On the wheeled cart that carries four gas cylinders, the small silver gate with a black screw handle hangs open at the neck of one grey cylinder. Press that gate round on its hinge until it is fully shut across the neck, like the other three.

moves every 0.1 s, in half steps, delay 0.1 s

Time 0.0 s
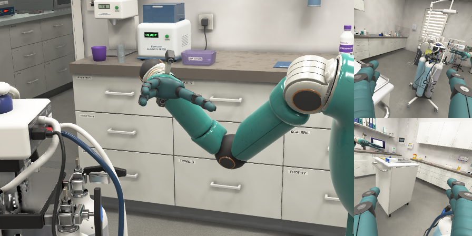C517 R498571514525506403407475474126t500425646i512574647m488574647e533623576 L625561406400507499498487599126t500575645i512426647m488426647e719617433

hold
R497502504502504498500
R493504507509512496500
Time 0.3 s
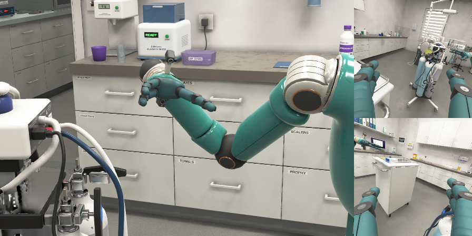C517 R498571514524507403406476475126t500425646i512574647m488574647e533623576 L625561406400507499498487599126t500575645i512426647m488426647e719617433

R488506510514520493500
R485510513518524491500
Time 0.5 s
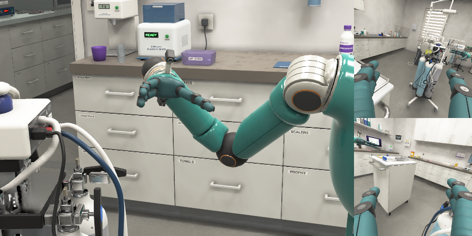C517 R497572515518511402404480480126t500425646i512574647m488574647e535621579 L625561406400507499498487599126t500575645i512426647m488426647e719617433

R483512515520528490500
R483510515520528490500
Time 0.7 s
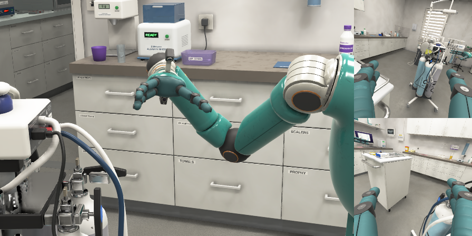C517 R495573516508519402402485489126t500425646i512574647m488574647e537619583 L625561406400507499498487599126t500575645i512426647m488426647e719617433

R483510515518528489500
R483510513518528489500
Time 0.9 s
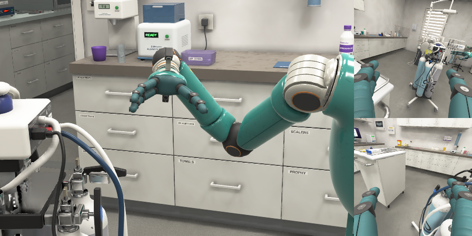C517 R492575518498526403401489499126t500425646i512574647m488574647e540617587 L625561406400507499498487599126t500575645i512426647m488426647e719617432

R483510513520528490500
R483510513520528490500
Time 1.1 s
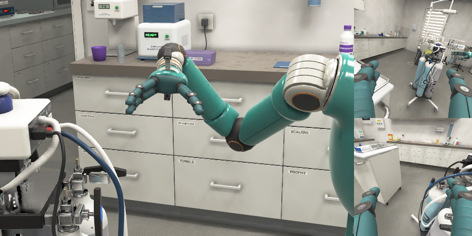C517 R490576519489533406401493509126t500425646i512574647m488574647e542613591 L625561406400507499498487599126t500575645i512426647m488426647e719617432

R483510513518526491500
R483510513518526491500
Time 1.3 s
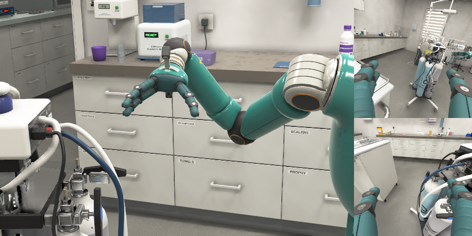C517 R488577521481540411402496519126t500425646i512574647m488574647e543610594 L625561406400507499498487599126t500575645i512426647m488426647e719617432

R483510513520528490500
R483510513520528490500
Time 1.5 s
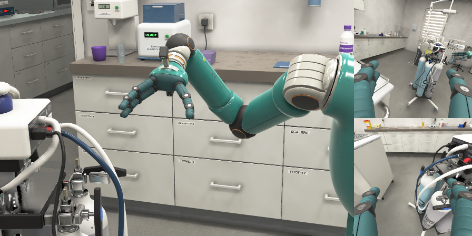C517 R486579522474548416404498529126t500425646i512574647m488574647e544606597 L625561406400507499498487599126t500575645i512426647m488426647e719617432

R484510511520528490500
R482510511520528490500
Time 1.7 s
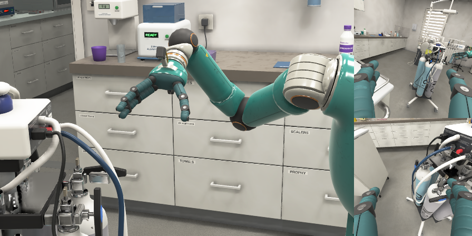C517 R484580524467555424408499539126t500425646i512574647m488574647e545601600 L625561406400507499498487599126t500575645i512426647m488426647e719617433

R481510513518528489500
R483512513518526491500
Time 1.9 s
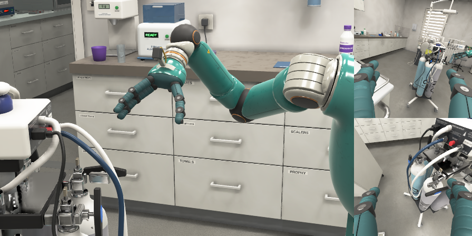C517 R482581525462562432413500549126t500425646i512574647m488574647e544596602 L625561406400507499498487599126t500575645i512426647m488426647e719617433

R484512511520526492500
R482510511520528490500
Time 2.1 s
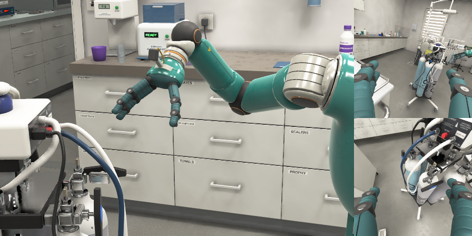C517 R480583527458568441418498557126t500425646i512574647m488574647e543590604 L625561406400507499498487599126t500575645i512426647m488426647e719617433

R482510511520528490500
R482510511520528490500
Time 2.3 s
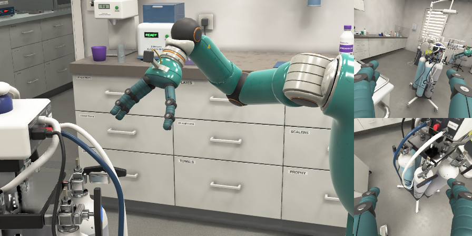C517 R477584528455574451424497565126t500425646i512574647m488574647e541584605 L625561406400507499498487599126t500575645i512426647m488426647e719617433

R481510513520528490500
R481510513520528490500
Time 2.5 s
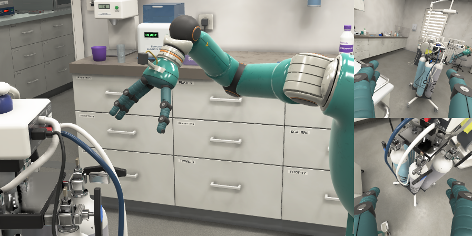C517 R475585530453580462432495573126t500425646i512574647m488574647e538578605 L625561406400507499498487599126t500575645i512426647m488426647e719617433

R480510510518526489500
R480512510518526491500
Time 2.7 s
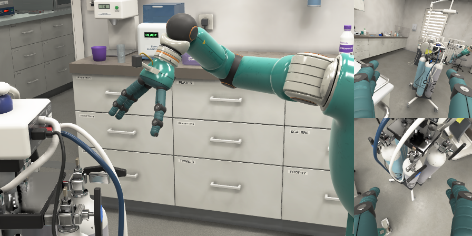C517 R473587531453584473439492579126t500425646i512574647m488574647e535572604 L625561406400507499498487599126t500575645i512426647m488426647e719617433

R480512510520528492500
R482510511520528490500
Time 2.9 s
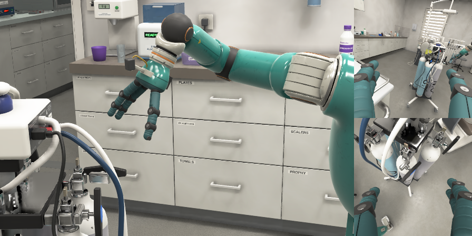C517 R471588533454587484448488584126t500425646i512574647m488574647e531566602 L625561406400507499498487599126t500575645i512426647m488426647e719617433

R482512511520528490500
R480512510520528490500
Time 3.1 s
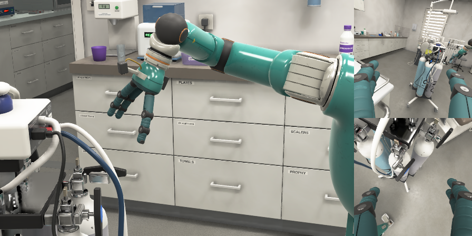C517 R469589534457590496457483588126t500425646i512574647m488574647e527560599 L625561406400507499498487599126t500575645i512426647m488426647e719617433

R480510510518526489500
R482510511518524491500
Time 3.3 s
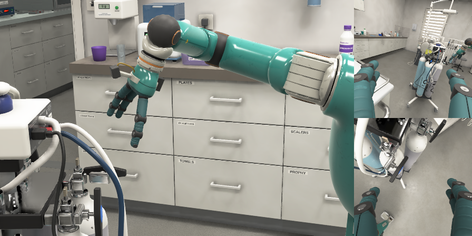C517 R467591536461592507465478591126t500425646i512574647m488574647e523556596 L625561406400507499498487599126t500575645i512426647m488426647e719617433

R486508509516520493500
R489506506511516494500
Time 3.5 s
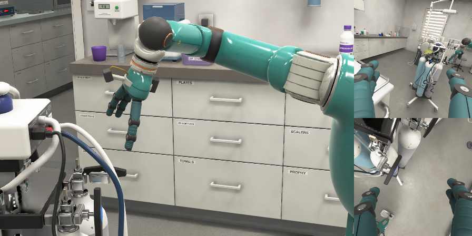C517 R465592537464592515472474592126t500425646i512574647m488574647e520553593 L625561406400507499498487599126t500575645i512426647m488426647e719617433

R493504503507510497500
R498502502
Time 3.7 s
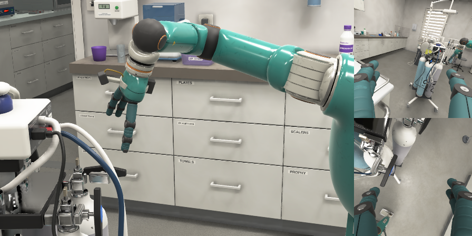C517 R464592537466592520475471593126t500425646i512574647m488574647e518552591 L625561406400507499498487599126t500575645i512426647m488426647e719617433

hold
hold
R490506500
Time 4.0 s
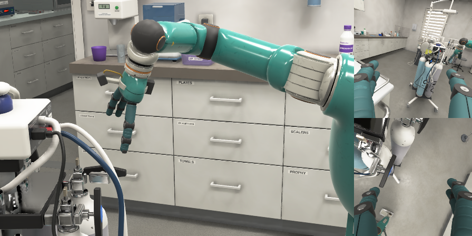C517 R464592537466592520475471593126t500425646i512574647m488574647e518551591 L625561406400507499498487599126t500575645i512426647m488426647e719617433

R478512500
R472522498500498500500
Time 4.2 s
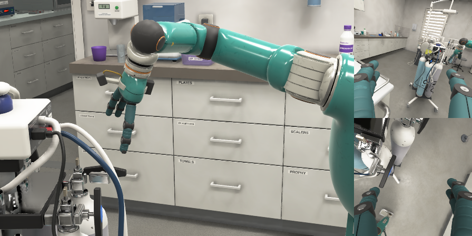C517 R462593537466592520475471593126t500425646i512574647m488574647e517552590 L625561406400507499498487599126t500575645i512426647m488426647e719617433

R470528498
R479530494e487518491
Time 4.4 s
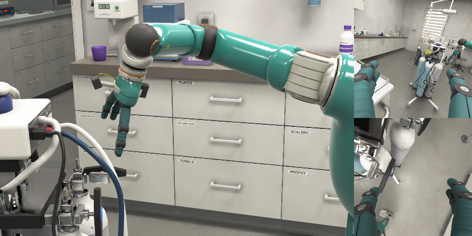C517 R459596537466592520475471592126t500425646i512574647m488574647e516552589 L625561406400507499498487599126t500575645i512426647m488426647e719617433

R490530488e485532491
R496528489e491522494
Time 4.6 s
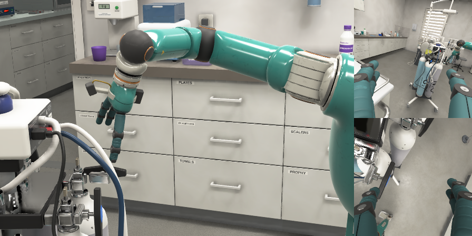C517 R457599536466592519475471592126t500425646i512574647m488574647e514556588 L625560406400507499498487599126t500575645i512426647m488426647e719617433

R499524494e496510497
R500520498
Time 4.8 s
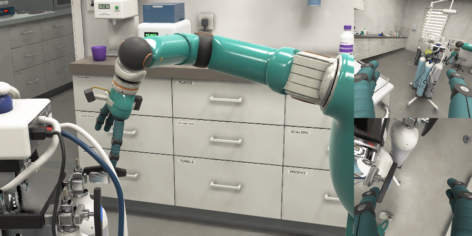C517 R457602535466592519475471592126t500425646i512574647m488574647e514557588 L625561406400507499498487599126t500575645i512426647m488426647e719617432

R500516498
R501512496498500500500
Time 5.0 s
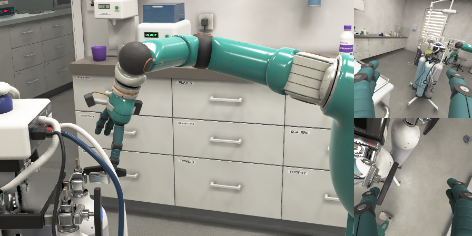C517 R457604535466592519475471592126t500425646i512574647m488574647e514557588 L625561406400507499498487599126t500575645i512426647m488426647e719617432

R502508492494498499500
R500506488488496500500
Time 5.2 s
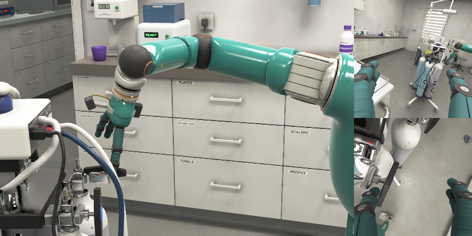C517 R457606534466592518475472593126t500425646i512574647m488574647e514558588 L625561406400507499498487599126t500575645i512426647m488426647e719617432

R497508483486496499500
R494512478482494498500
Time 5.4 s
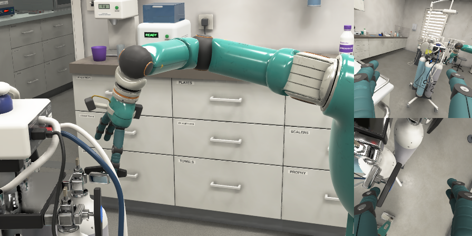C517 R457606533466593513473477593126t500426646i512574647m488574647e515560589 L625561406400507499498487599126t500575645i512426647m488426647e719617432

R491514474478494498500
R487514473478494498500t500498499
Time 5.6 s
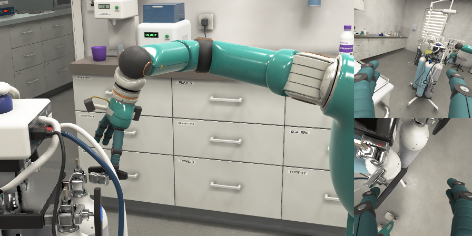C517 R456608530467594506471484594126t500426646i512574647m488574647e515562590 L625561406400507499498487599126t500575645i512426647m488426647e719617432

R483514474478494500500
R478514477478492500500
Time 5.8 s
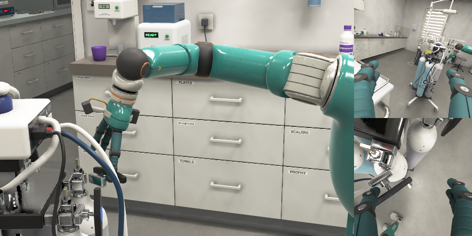C517 R455609527467595497468492594126t500426646i512574647m488574647e515565590 L625561406400507499498487599126t500575645i512426647m488426647e719617432

R475514481480494498500
R475510483486496499500
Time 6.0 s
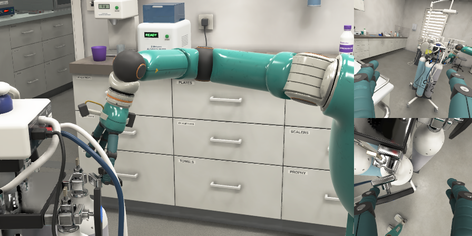C517 R452611524468594488465500594126t500425645i512574647m488574647e515568590 L625561406400507499498487599126t500575645i512426647m488426647e719617432

R478506486492498500500
R484502491
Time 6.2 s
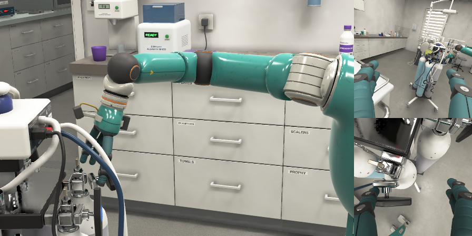C517 R449612522469594483464505593126t500425645i512574647m488574647e514569589 L625561406400507499498487599126t500575645i512426647m488426647e719617432

R487500493498500500500
R491500496
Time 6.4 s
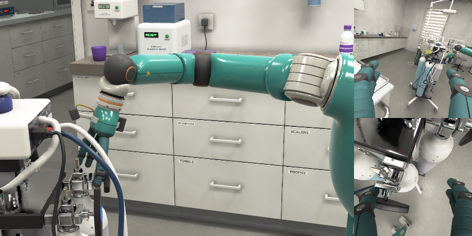C517 R448612521469593482464505593126t500424645i512574647m488574647e513569588 L625561406400507499498487599126t500575645i512426647m488426647e719617432

R494500499
hold
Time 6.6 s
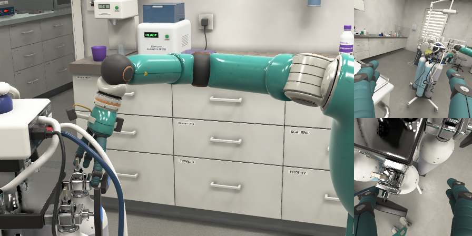C517 R447612521469593482464506593126t500424645i512574647m488574647e513569587 L625561406400507499498487599126t500575645i512426647m488426647e719617432

R498500500
Rt500500501
Rt500501501
hold
